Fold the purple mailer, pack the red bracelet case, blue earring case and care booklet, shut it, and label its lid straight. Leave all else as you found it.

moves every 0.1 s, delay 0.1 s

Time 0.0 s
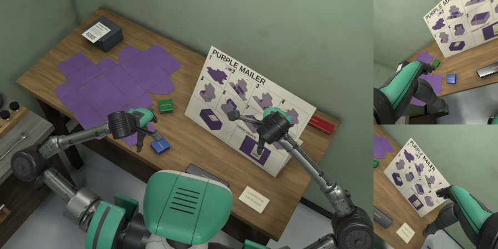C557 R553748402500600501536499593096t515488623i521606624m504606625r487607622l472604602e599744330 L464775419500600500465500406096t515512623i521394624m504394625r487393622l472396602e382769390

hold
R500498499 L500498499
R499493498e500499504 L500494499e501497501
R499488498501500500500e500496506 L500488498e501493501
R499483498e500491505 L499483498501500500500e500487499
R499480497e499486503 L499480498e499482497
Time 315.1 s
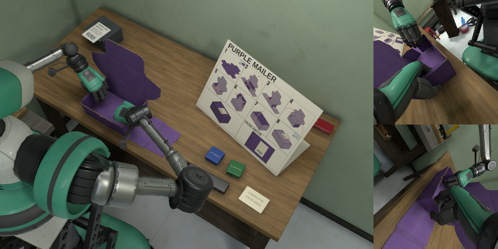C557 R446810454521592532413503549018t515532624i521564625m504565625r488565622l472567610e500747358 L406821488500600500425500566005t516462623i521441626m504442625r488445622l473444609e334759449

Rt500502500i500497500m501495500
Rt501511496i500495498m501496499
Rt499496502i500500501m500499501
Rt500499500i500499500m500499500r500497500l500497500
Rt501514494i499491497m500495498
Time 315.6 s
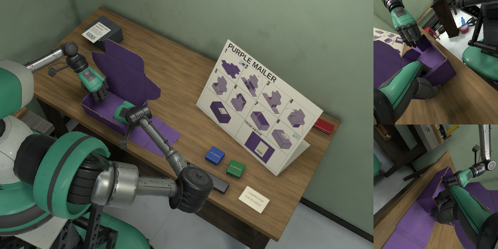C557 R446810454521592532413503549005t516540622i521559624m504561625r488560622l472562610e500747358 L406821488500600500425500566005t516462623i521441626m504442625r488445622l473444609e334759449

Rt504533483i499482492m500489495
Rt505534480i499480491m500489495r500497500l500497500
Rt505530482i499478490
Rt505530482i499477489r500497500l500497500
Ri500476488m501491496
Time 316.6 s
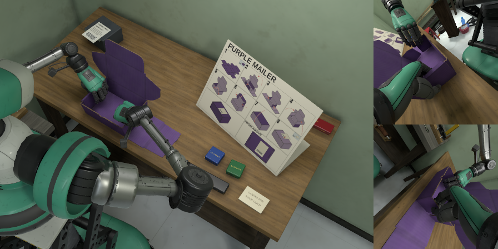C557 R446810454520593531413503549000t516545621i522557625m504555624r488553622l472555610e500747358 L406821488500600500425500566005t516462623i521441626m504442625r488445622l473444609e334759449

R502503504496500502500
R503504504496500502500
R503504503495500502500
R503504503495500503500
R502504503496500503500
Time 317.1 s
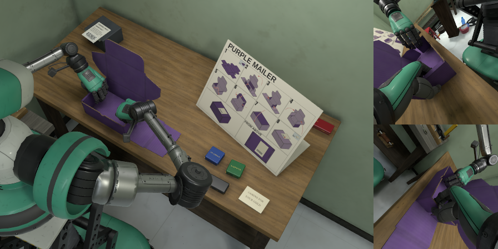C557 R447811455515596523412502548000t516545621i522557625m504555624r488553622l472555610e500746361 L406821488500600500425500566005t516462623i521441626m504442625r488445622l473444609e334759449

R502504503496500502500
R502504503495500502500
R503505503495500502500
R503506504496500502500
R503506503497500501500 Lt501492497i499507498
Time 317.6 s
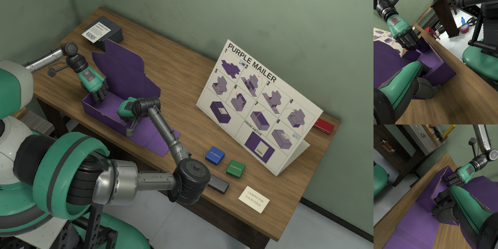C557 R447812456510598517412501548000t516544621i522556625m504555623r488553622l472555610e499747365 L406821488500600500425500566005t515462623i521441626m504442625r488445622l473444609e334759449

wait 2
R502505501t502525487i498482492m501493497
Rt500509497i499494498m500497499
R502504501t500499500i501500500m499500500r500501500l500501500
R502503501i501500500m499500500
Ri500501500m500501500r500502500l500502500
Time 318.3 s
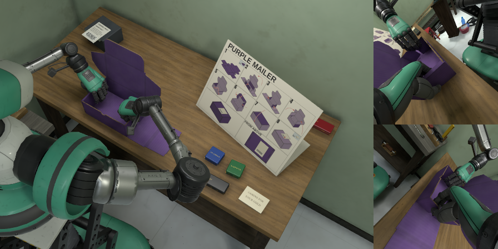C557 R447812457509598515412501548000t516542622i522558625m503556624r488554622l472555610e498747366 L406821488500600500425500566005t516462623i520441626m504442625r488445622l473444609e334759449

R501501500r500501500l500501500
R500499500t500497500i500503500m501504500r500504500l500504500
R500497500t499494500i500503499m500505500r500505500l500505500
R500489500t499486502i500509500m500510501r500509499l500511500
R499481499t499491502i500504500m500504501r500507500l500507500
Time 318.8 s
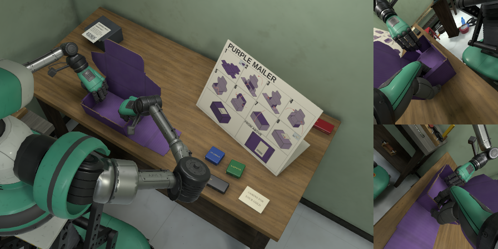C557 R448811457510598514412502548008t516538622i521561625m504561624r488559622l472561610e498747366 L406821488500600500425500566005t516462623i520441626m504442625r488445622l473444609e334759449

R500476500503500498500t499491502i500505501m500505501r500509500l501508500
R501475503506499496500m500503501
R503484506510498493500t500496500
R504495509513497490500t500498500
R505502511514496488500
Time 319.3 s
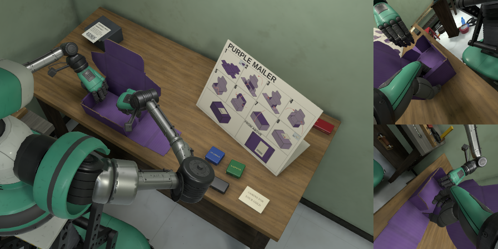C557 R449801458517595526412503547027t515526624i521568626m504568625r488569622l473570610e501743364 L406821488500600500425500566005t516462623i520441626m504442625r488445622l473444609e334759449

R506506513514496489500r500499500l499500499
R507512512509498493500
R507517511504499497500t500501500i499499500r500498500l500499500
R506520510m500499500 Lt499492498m500500501
R506519509i500499500
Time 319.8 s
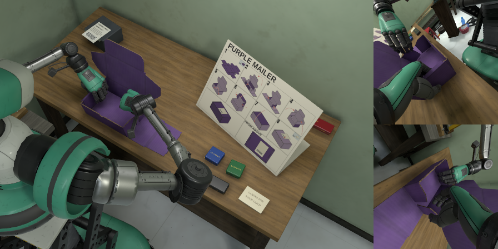C557 R452806465528587542410508544027t515526624i521567626m504568625r488568622l472570609e500746363 L406821488500600500425500566005t516462623i520441626m504442625r488445622l473444609e334759449

R504511505 Lt500492498m500501499
Re501498502
R500500500
hold
hold
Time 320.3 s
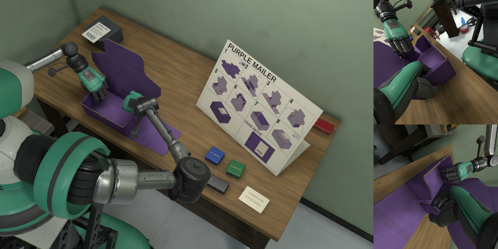C557 R454810467528587542410508544026t515526624i521567626m504567625r488567622l473569609e499747365 L406821488500600500425500566005t516462624i520441626m504442624r488445622l473444609e334759449

hold
Rt500501500i500499500r500498500l500497500
Rt501509498i500494499m500497499
Rt500502500i500498500m500498500l500498500
Rt500507499i500496499m500498500 Lm500500501
Rt501516495i499491497m500495498r500497500l500498500
Rt500500501i500499500m500497500 Lm500501499
Rt501507498i500496499m500497499l500498500
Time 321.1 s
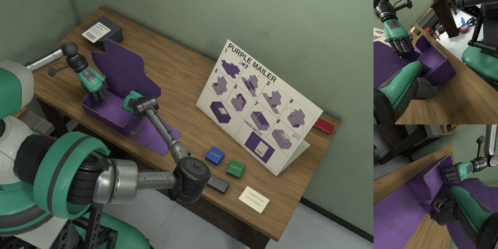C557 R454810467528587542410508544009t516537622i521560624m504563625r488564622l473566609e499747365 L406821488500600500425500566005t516462624i520441626m504442625r488445622l473444609e334759449

Rt501514495i500492498m500495499
Rt503528486i499484494m501492497r500497500l500497500
Rt503526486i499484493m501492497r500494500l500494500
Rt504527484i499480491m500494497
Rt504528483i499478490m500493497r500496500l500496500 Lt500491497m500500501r499501500
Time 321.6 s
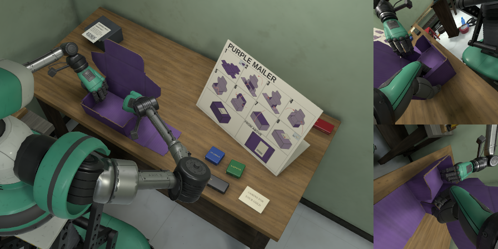C557 R454810467528587542410508544000t516544621i521557624m505556623r488559622l472562609e499747365 L406821488500600500425500566005t516462624i520441626m504442624r488445622l473444609e334759449

Rt504529482i500477489m500492497r500497500l500497500
Ri500476489r500497500l500497500
Rt504530482m501492497 Lt500492497i500507498m500501499
hold
R500500500501500499500t504531481i500475488m501491496r500498500l500498500
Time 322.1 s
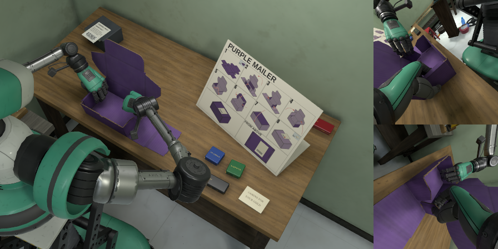C557 R454810467527587542410507544000t516545621i520557624m504555623r488554622l472556609e499747365 L406821488500600500425500566005t516462624i521441626m504442625r487445622l473444609e334759449

R500502499502500498500
R499503498503500498500
R499504498503500497500i499474488m500490496r501493497
R499504498503500497500
R499504498503500497500
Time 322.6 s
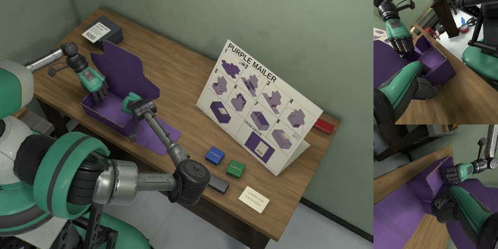C557 R453811467530584546411508544000t517544621i521556625m505554624r488552622l472554609e498747364 L406821488500600500425500566005t516462623i521441626m504442625r487445622l473444609e334759449

R500505498503500498500
R500506498503500498500r500496498
R500506497503501497500 Lt499492497m500500501r501502499
R500506497503501497500
R500505499502500497500r501497499 Lm500501499
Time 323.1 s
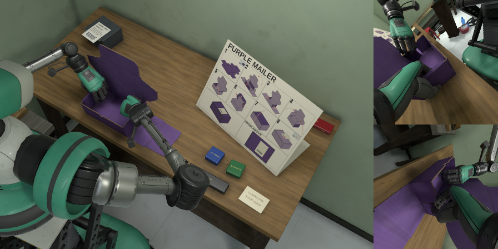C557 R452812466533579551411509545000t517544621i522556625m505554624r487551622l472554609e498749361 L406821488500600500425500566005t516462623i521441626m504442625r487445622l473444609e334759449

R501505499
hold
hold
hold
Lt500487495i500510496m500501500
Lt500485495i500511496m500502500
hold
Lt500485494
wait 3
R501504500t501517492i499487494m500496497r500499499
Rt500499500i500499500m500499500r500499500
R502503500i500501500m500501500r500501500l500501500
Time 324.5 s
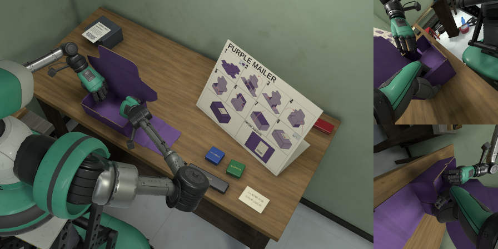C557 R452812466535578552411510544000t517543622i522556625m505554624r488552622l472554609e498750360 L406821488500600500425500566004t516461623i521442626m504443625r488445622l473444609e334759449

R502502500
R501501500t500501500i500501500m500501500r500502500l500502500
Ri500501500m500501500
R500500500t500493500i500507499m500508500r500509500l499509500
R499498500t500494501i499505500m500506501r500508500l500506500
R496490495t499489501i499507500m500508501r500509499l500510500
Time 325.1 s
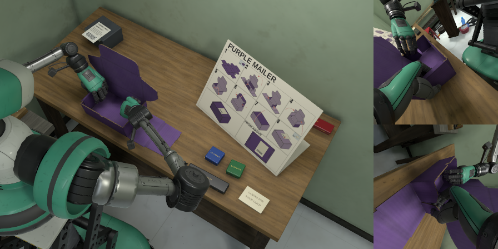C557 R453812465535578552411510545004t516539622i522559625m505558624r488556622l472558610e498750360 L406821488500600500425500566004t516461623i521442626m504443625r488445622l473444609e334759449

R494483490t499493502i500503501m499504501r500506500
R492480487t499493501i500503500m499504500r500506500l500506500
R490480486499501502500i500502500m499503500l500504500
R489484484494502506500t500497500i500502500
R489489483489503509500r500501500
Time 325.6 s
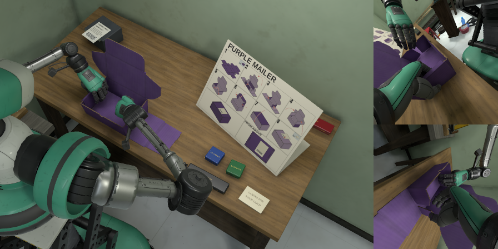C557 R449804460534578552411509545024t515527624i521566625m504566625r488567622l472569610e500748357 L406821488500600500425500566004t516461623i521442626m504443625r488445622l473444609e334759449

R490493484486504511500i500501500m500501500
R491498486486504511500i500499500m500500501l500499500
R496507494491502508500
R502516502t500501500m500498500r500499500
R504521506t500505499i500497499
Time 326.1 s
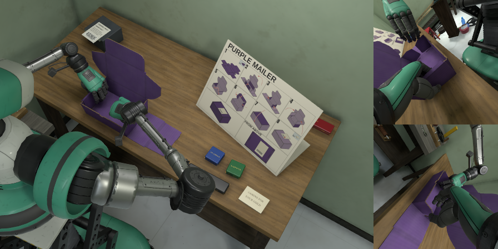C557 R444803452522592533413504548026t515526624i521567625m504568626r488568622l472570610e501745357 L406821488500600500425500566004t516461623i521442626m504443625r488445622l473444609e334759449

R505520507t500501500i500499500 Li499512496m501500500r500502499
R503512505
hold
Ri500501500
hold
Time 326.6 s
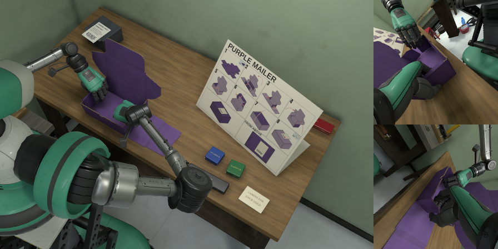C557 R446810455521592532413503548023t515527624i521566625m504566625r488567622l472569610e499748358 L406821488500600500425500566004t516461623i521442626m505442625r487446621l473444609e334759449

hold
R500500500 L501501500t500486495i499511496
L501501499t500490497i499508497
L501500498t500497499i500503499r500501500
L501500498t500500499i500499500m500499500r500499500
L501500498t500500499i500498500m500498500r500498500l500498500
L501500497i500499500m500499500r500499500l500499500
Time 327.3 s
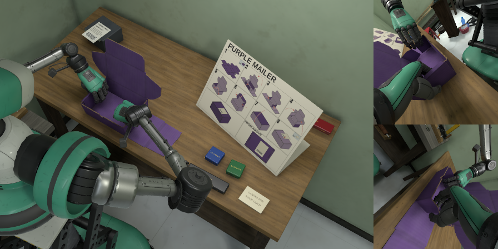C557 R446810455521592532413503548024t515527624i521566625m504566625r488567622l472569610e499748358 L406821487500600500425500566007t516464623i521441626m505442625r487445621l473444609e333759448

Lt500499500m500499500r500499500l500499500
L501499498t500503500i500497500m500496500r500496500l500496500
Lt500507500i500493499m500494500r500490500l499490500
Lt499508500l500492500
Lt499505501i500496500l500494500
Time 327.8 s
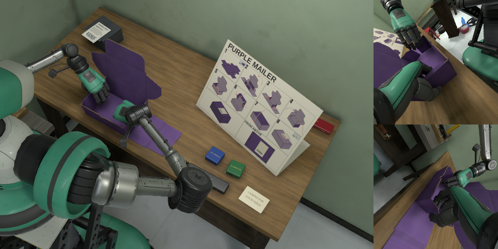C557 R446810454521592532413503548024t515527624i521566625m504566625r488567622l472569610e499748358 L407821486500600500425500566019t516469623i521434625m505436625r487437621l473436609e333760448

Lt500501501m499499500
Li500501500
Lt500499500i500503500
hold
hold
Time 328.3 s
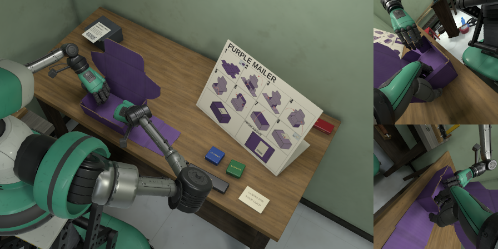C557 R446810454521592532413503548024t515527624i521566625m504566625r488567622l472569610e499748358 L407821486500600500425500566023t515472624i521433626m504434625r487434622l473433609e333760448

Li500502500
Rt500502500i500497500m500498500r500497500l500497500
Rt500503500i500498500m500499500 Li500502499
Rt501514497i500493498m500496499r500496500l500495500 Li500502499
Rt500503500i500497500m500497500
Rt500505498i500496499m500498499r500496500l501496500 Li500502500
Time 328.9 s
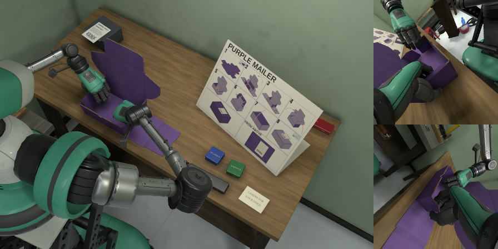C557 R446810455521592532413503548012t516535623i521561624m504563625r488563622l472565610e499748358 L407821486500600500425500566022t515472624i521434625m504434625r487434622l473433609e333760448

R499500499t501515494i499491497m500495498
Rt499499502i500498501m500496501r500496500l500496500
Rt499492503i500503502r500497500
R500499500t499489503i500505501m500497501r500495500l500495500
R499499500i500504500m500494500r500495500l500494500
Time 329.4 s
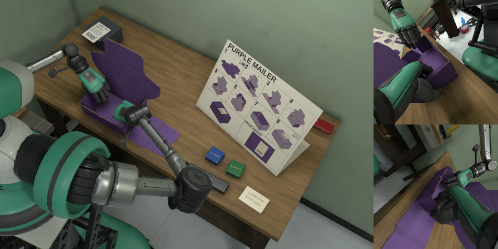C557 R445810454521592532413503548010t515534624i521560625m504558626r488558622l472560610e499748358 L407821486500600500425500566022t515472624i521435625m504434625r487434622l473433609e333760448

Rt500497500m500494500r500495500l500494500
Rm500495500r500496500
R500500500t502519494i500491497m501497497r500499500l500501499 Lt500499500
R501501501498500501500t500503500i500498500m500498499r500498500l500499499
R502502503496500503500t500502502i500498501l500499500 Lt500498500
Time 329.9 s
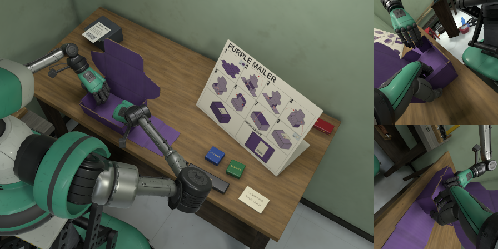C557 R445810454521592532413503548001t515538622i521558624m504551624r488552622l472554609e499748358 L407821486500600500425500566023t515473624i521435625m504434625r487434622l473433609e333760448

R502503504494500504500t499493502i500500502m500502501
R502503503494500504500i500496500
R502502503494500504500t500497500i500494500
R502501503494500504500i500494500
R502502504494500504500t501504500i500495500m500499500
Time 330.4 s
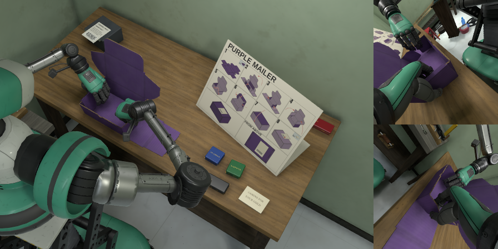C557 R446812456515596522412502548007t515532625i521555626m504554625r488551622l472553609e499748362 L407821486500600500425500566022t515472625i521435625m504434625r487434622l473433609e333760448

R502502504495500503500t502522493i499490496m500494498
R501501502497500502500t500504500i500498500m500498500
Rt501510497i499491497m500498499r500496500l500496500
Rt503525489i498480491m500494497 Li499501499
Rt506540477i498473486m501490494
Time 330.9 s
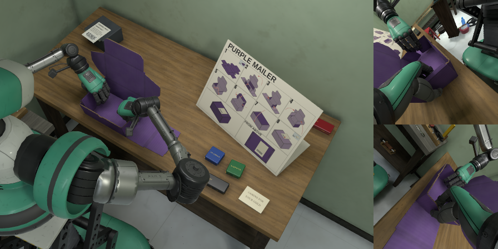C557 R447812457511598516412501548000t515537624i521551626m504550624r488549622l472551610e498748365 L407821486500600500425500566022t515472625i521435625m504434625r487434622l473433609e333760448

Rt506540475i497474485
Rt505540476i496472484m501490494 Lt499500500
Rt505539477i497471484m500489494 Lt500501500
Li501501500
L499500501t500498499i501499500r500504500l499504500
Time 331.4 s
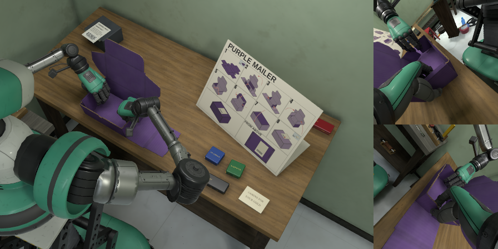C557 R447812457510598516412501548000t516540623i521552626m505550624r488547622l472549609e498748365 L407821486500600500425500566022t515472625i520434625m504434625r487434622l473433609e333760448

Lt501488497i500504499m500502499
L498501502500501500500t502481495i500509498m500504499l500503500
L498501502t503475491i499514496m501506498
L499500501500501500500i499513496r500501500
L499500501500501500500t502483493i499514495m500506498r500502500l500502500
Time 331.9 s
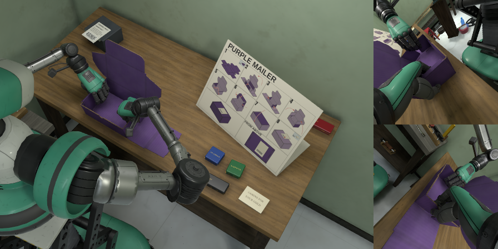C557 R447813457511598516412501548000t515539623i521551626m504550624r488547622l472549609e498748365 L406821487500600500426500567006t515459621i521437624m504439624r487438622l473437609e333759448

L499500502500501500500t502485494i500515495r500502500
L499500502500501500500r500502500l500502500
L499500502t503484493i500515495m500506498r500502500l500502500
hold
Lt502484493
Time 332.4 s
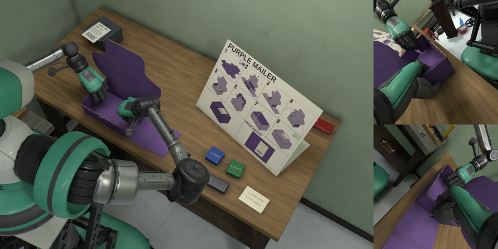C557 R447813457510598516412501548000t516540623i521552626m504550624r488547622l472549609e498748365 L405822488500600500426500568004t515458622i522438625m504440624r487441622l473439609e334759449

hold
hold
Rt505538478m502488493
Lt502483493i499516494m501506498r500501500l500501500
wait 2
R500499500t502521491i498484493m502494497
Rt500499500i500499500m500499500
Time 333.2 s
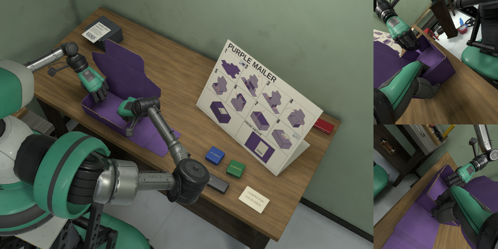C557 R447813457510598516412501548000t516540623i521552626m502549624r488547622l472549609e498748365 L405821488500600500426500568004t516458622i522438625m504440624r487442622l473441609e334759449

R500499500i498501500m500502500r500501500l500501500
R500499499i496499500m499502501 Li498516494m500507497r501504498
R500498500t499501499i499500499m500502500r500502500l500502500
Rm500501500
R500498500t499495499i500509499m499508500r500505500l500509500 Lt502482492r500502500l500501500
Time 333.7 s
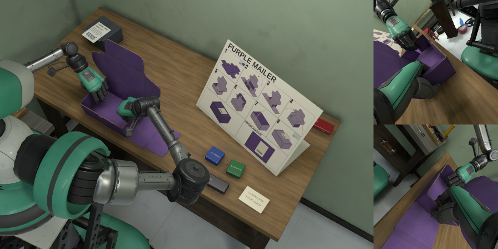C557 R447812457511598516412502548000t516537624i521553626m502550624r488548622l472550609e498748365 L405821488500600500426500568004t515459622i521439624m504441624r488443621l473441609e334759449

R500498500t499488500i500517499m499511500r498519502l500516500
Rt499488501i499513499m500511501r500515500
Rt499495501i499505500m502508501r500509499
Rt500501501i500498501r501504499l500504500 Lr500503499
Rr500502500
